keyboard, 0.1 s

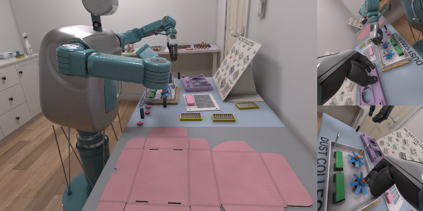R 7 355 1075, 1 100 2, 78 -2 62, 0, tips 21 44 80, 18 43 123, 7 43 75. L 68 251 1306, 0 100 0, -23 0 97, 22, tips 15 -28 125, 24 -66 126, 7 -66 125. Base. Camera 418, -2 39 92, 100 6 0

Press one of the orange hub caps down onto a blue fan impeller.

-
